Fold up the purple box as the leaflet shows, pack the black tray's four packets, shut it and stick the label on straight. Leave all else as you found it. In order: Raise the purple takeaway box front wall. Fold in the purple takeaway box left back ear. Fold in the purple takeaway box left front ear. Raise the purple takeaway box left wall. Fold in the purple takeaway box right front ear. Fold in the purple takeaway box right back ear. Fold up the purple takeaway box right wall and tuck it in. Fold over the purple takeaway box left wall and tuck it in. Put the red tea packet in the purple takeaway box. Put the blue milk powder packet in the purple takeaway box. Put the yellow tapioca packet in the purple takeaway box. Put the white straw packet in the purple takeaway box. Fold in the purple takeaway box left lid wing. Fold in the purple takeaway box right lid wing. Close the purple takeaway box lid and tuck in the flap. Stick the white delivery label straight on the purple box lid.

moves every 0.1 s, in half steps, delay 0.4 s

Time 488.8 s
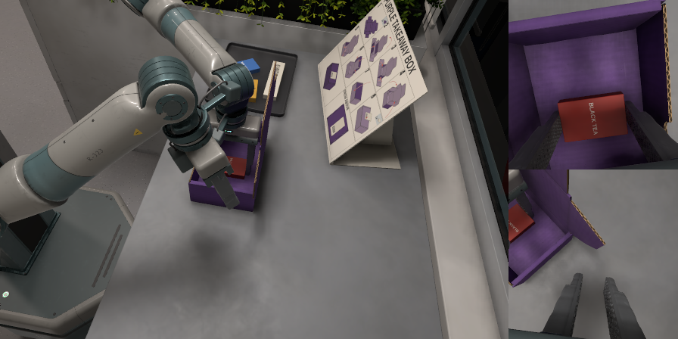C552 R499654347531595501548485413030e405628324 L498695396500600500401500516093e444615461

L497454501
L499414502
L500386507
L499386516500500500500
L500416549
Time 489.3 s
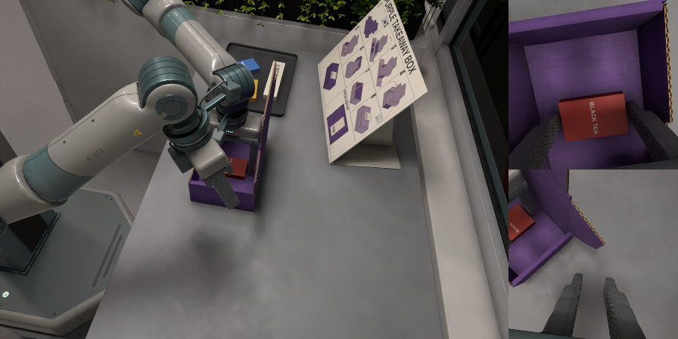C552 R499654347531595501548485413030e405628324 L498694396500600500401500516093e445615462

L502450584
L505482613
L505494623
L504498624
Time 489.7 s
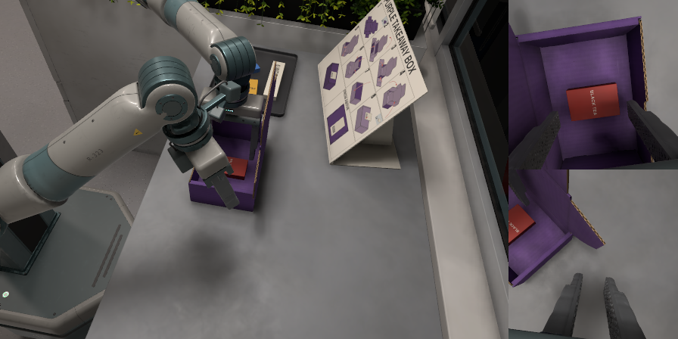C552 R499654347531595501548486413030e405628324 L499673399501600500401501516093e448611469

L505498623500498500509
L503502622500492500500
L506506621500486500500
L506510621502478501500
